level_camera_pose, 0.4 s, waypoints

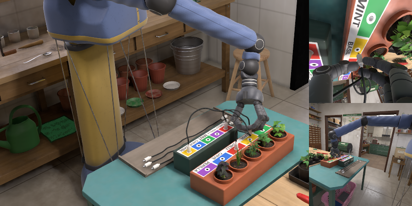R 309 978 1532, -9 78 -62, 85 -27 -46, 2, tips 0 -15 159, 15 14 160, -15 5 158. Base. Camera 1878, -3 47 88, 100 7 0
R577745633491578438585473454002t500500500i500500500m500500500 B500500500

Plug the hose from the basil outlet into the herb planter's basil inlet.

R578747633487576436586477455000t500503499i500491495m500501500
